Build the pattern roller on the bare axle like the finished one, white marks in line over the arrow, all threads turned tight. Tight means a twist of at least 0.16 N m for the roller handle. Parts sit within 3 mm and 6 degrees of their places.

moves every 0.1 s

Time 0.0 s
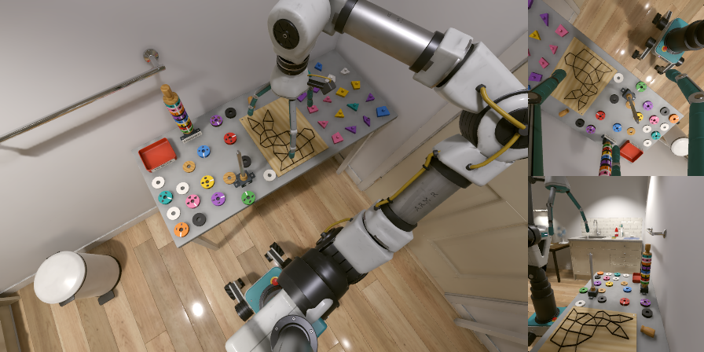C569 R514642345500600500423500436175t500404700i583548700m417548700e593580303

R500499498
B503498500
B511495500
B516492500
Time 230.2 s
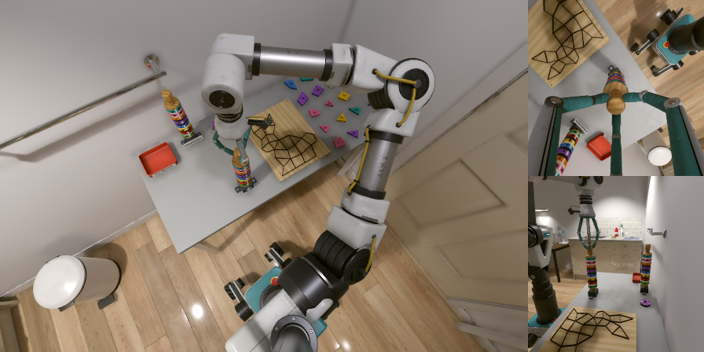C569 R482665333500600500434500425024t500482698i516509699m485509699e570602338

R500498498500560500500
R500498499500538500500i477485489m522483489
hold
hold
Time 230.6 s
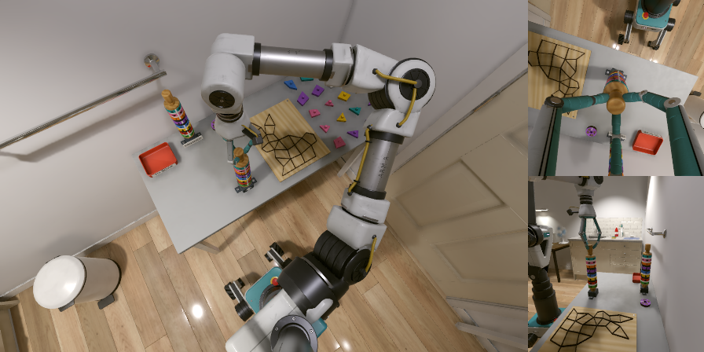C569 R482665333500600500405500469024t500482698i516509699m485509699e570602338

hold
hold
R501498498500498500500t500513496i482489493m517487493
R501498498500494500500t500505499i494496498m506496498
R500498498500483500500t500499500i501500500m499500500
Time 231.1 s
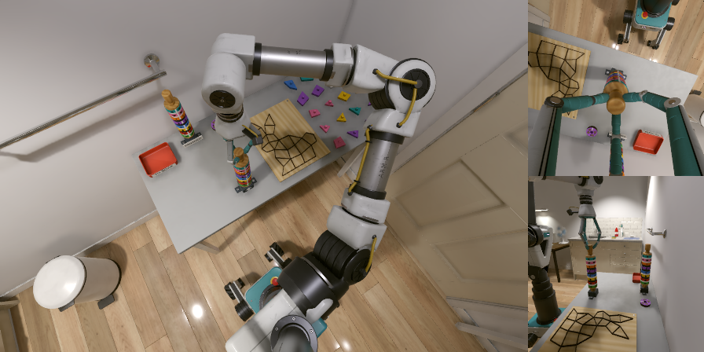C569 R482665333500600500405500468025t500481698i516510699m484510699e571602338

R500498498501470500500t500499500i501500500m499501500
R500499498501453500500t500498500i502500500m499501500
R500499499501440499500t500498500i502500500m499501500e499511507
R500499499500432499500t500494500i505503500m495503500
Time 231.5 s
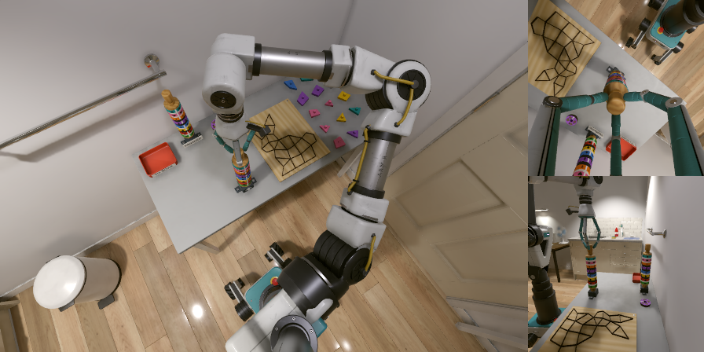C569 R482665333499600501429500429030t500479699i518511699m481511699e570605340

R499499499500429499500t500494500i506503500m493504500
R500499498500428500500t500495500i505503500m495503500
R500499498500428500500e499513507
R500499498500428500500
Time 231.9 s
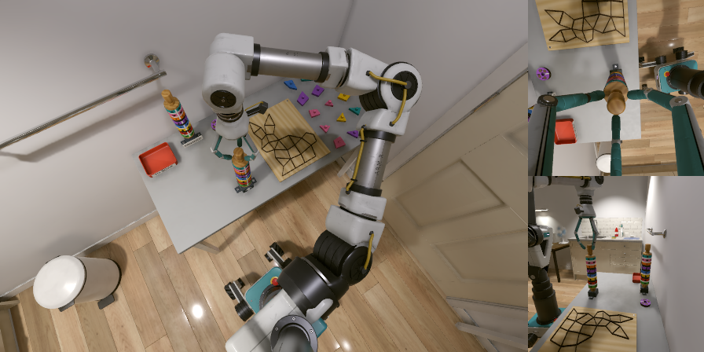C569 R482665333500600500504500400043t500472699i524514699m476514699e569609342

R500498498501428500500t500499500i501500500
R500499498501428500500t500499500
R500499499501428500500t500499500m499500500e498512506
R500499498500428499500t500500501
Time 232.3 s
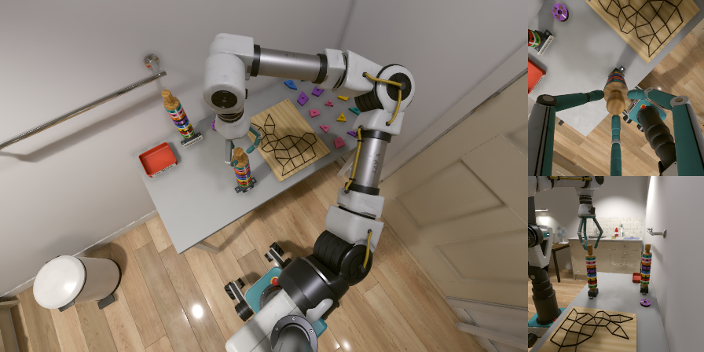C569 R482665333499600500576501435045t500471699i525514699m475514699e567613344

R499499498500427499500
R499499498500427499500e498512506
R500499499500428500500
R500498498500428500500
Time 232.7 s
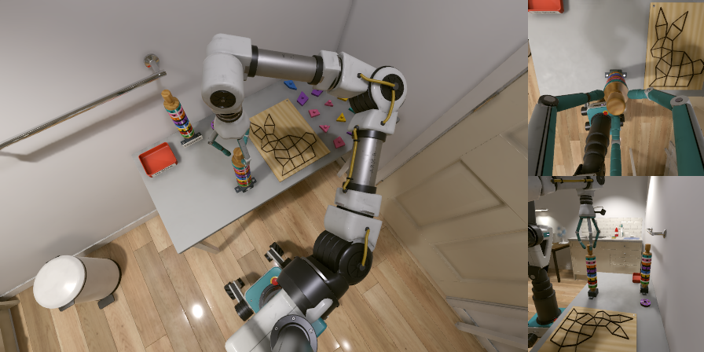C569 R482665333500600500599500513045t500471700i525514699m475514699e566616346

R500498498500428500500e500510504
R500499499501428500500
R500499499501428500500
R500499498500428500500
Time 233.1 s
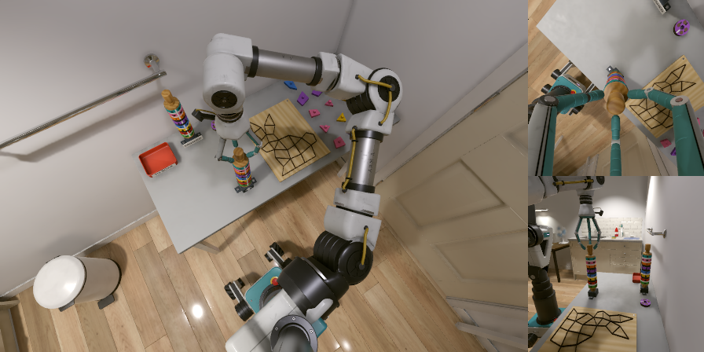C569 R482665333500600501557500582045t500471700i525514699m475514699e565619348

R500499498500428499500e500506502
R499499498500428499500e501501500
R500498498500428500500
R500498498500427500500e502504501
